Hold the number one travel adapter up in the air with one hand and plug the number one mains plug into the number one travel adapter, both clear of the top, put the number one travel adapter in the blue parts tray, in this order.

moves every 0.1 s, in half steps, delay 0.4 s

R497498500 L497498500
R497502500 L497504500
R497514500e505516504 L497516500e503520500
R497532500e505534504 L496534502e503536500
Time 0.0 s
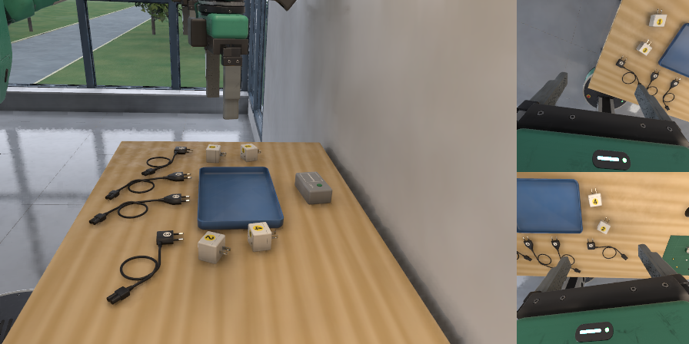C524 R486536404500600499530499405110e415465346 L454529548501600500530500404110e384487607

R497548500e506546505 L498548503e503548500
R499552502e506546505 L499552502e503550500
R497548500e506544505 L497548500e503548500
R497538500e505542504 L497540500e504544498
R496536502e505540504 L497536500e504542498
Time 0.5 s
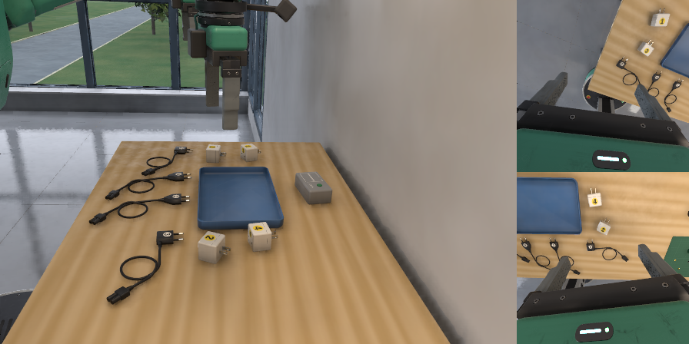C524 R486543404500600499530500405110e416471345 L454536548501600500530500404110e384493607

R496536502e504540505 L497536500e502540497
R497534500e504540505 L497534500e502540497
R497522500e501534506 L497522500e502534497
L497508500
hold
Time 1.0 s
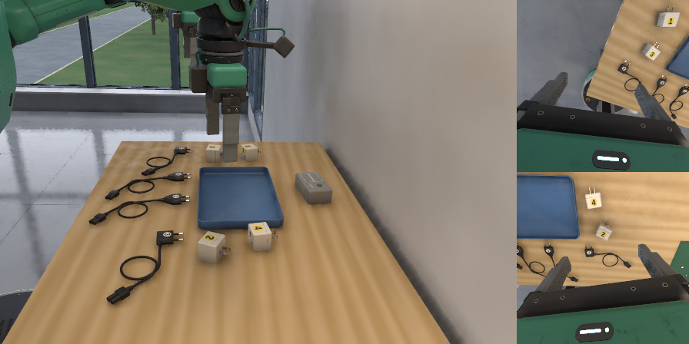C524 R486555404500600499530500405110e416482346 L454547548501600500530500404110e384504607

hold
hold
hold
R490508517502502494493 L512514491499498502494
R479520535502502487487 L527528477496496505489
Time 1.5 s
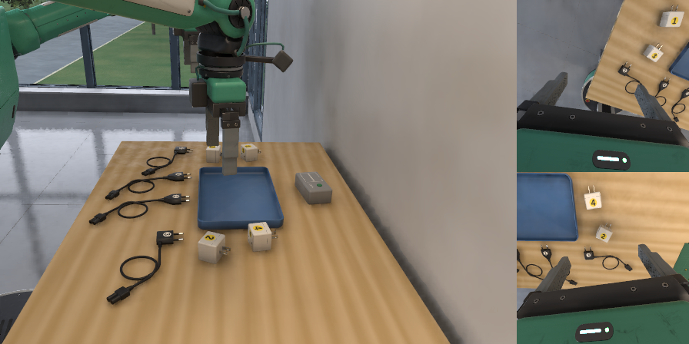C524 R486557404500600499530500405110e415486346 L454550548501600500530500404110e384508607

R465536554504504481500 L545544463497494508500
R457544568505506476493 L558552456496494509495
R451550576507506473500 L565562449496492512500
R451552580509506472494 L566566447496492512494
R449552582509506472500 L568566446494492511500
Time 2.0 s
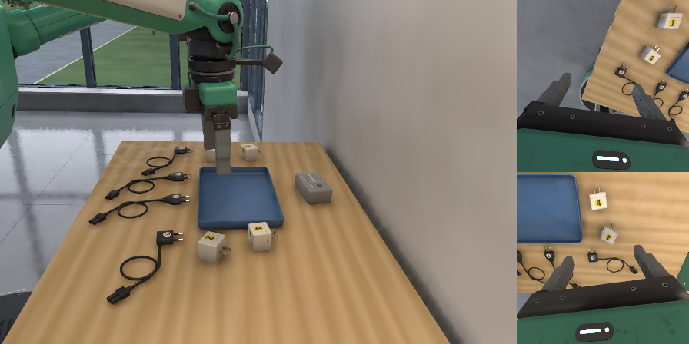C524 R483562411508600501528499404097e414486345 L460555544497600498532499405099e390511603

R449550582509506472493e534470558 L569564447494490511495
R448552581509506472500e552492558 L569564447494490511500
R446552580509506472494e571528552 L568564446496492509494
R450550575507506473500e584554547 L564564448496492509500
R456544569506506475493e587558557 L558558451496492509495
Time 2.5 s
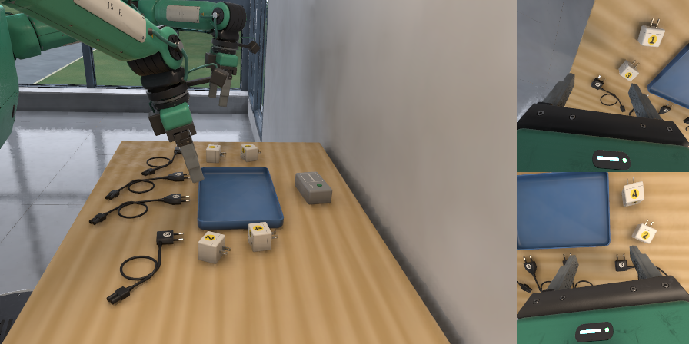C524 R471576431533594505522498402077e418479353 L478572531486599494539500408083e408521585

R466534557505506479500e574542562 L546544462497494508500
R475522541506504485500e550526557 L532530474498496503500
R483510523 L514514488
L502502497500498500500
hold
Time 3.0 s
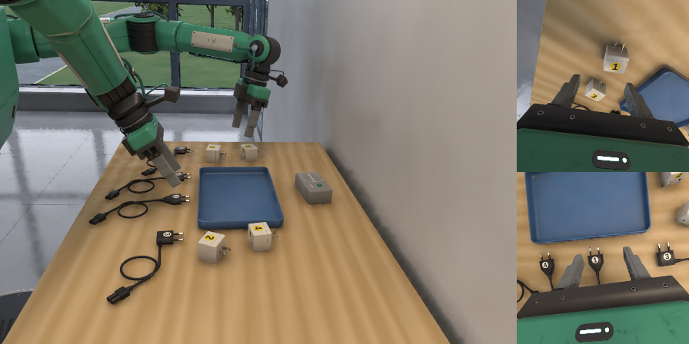C524 R460588449554584508516499401064e436489368 L495587518477597489545500411072e420532559

hold
hold
hold
R499496502498500499500 L496498502
R497496500 L495496504
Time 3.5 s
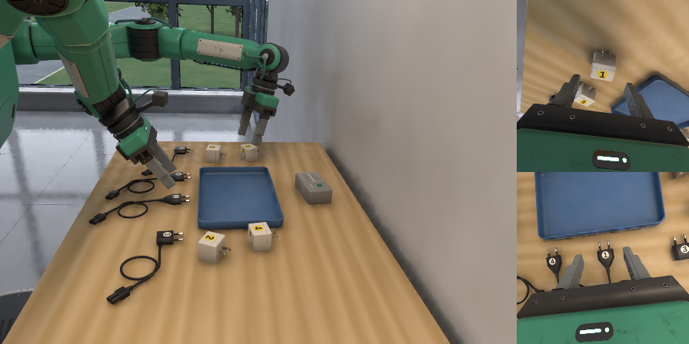C524 R458590451556582510516501401064e439490372 L497589516477597488547500412072e422533554

hold
hold
L497498500
hold
R499510502500500500493 L502508504498500499487
